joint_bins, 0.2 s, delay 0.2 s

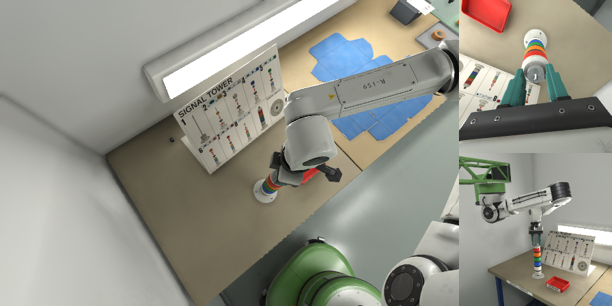R joints 77 105 -106 133 -89 69 -159, 603 -79 259, 0 0 -100, -55 84 0, 35. Torso joints 497. Base. Camera 602 138 860, 22 -25 -94, -70 -72 2

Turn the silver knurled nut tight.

128 128 128 128 128 128 128 1 128 128 128 128
